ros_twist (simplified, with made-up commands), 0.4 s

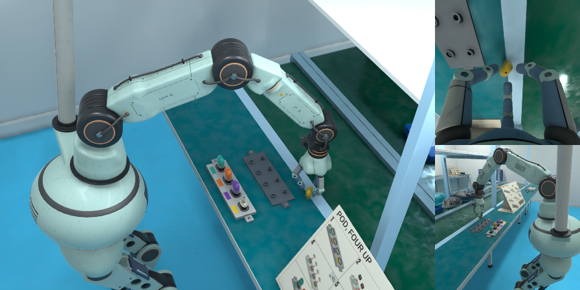R 559 -179 44, 0 0 -100, 82 -57 0, 36, tips 0 -26 146, 23 13 147, -22 14 147. Base. Camera -189 -1161 1348, 29 67 -69, 92 -39 1

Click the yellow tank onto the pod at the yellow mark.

twist: {linear: {x: 0.000, y: -0.001, z: -0.041}, angular: {x: 0.00, y: 0.00, z: 0.00}}
gripper: {position: 0.037}
thumb: {thumb_x: 0.000, thumb_y: 0.000, thumb_z: 0.000}
index: {index_x: 0.000, index_y: 0.000, index_z: 0.000}
middle: {middle_x: 0.000, middle_y: 0.000, middle_z: 0.000}
cmd_vel: {linear: {x: 0.000, y: 0.000}, angular: {z: 0.000}}
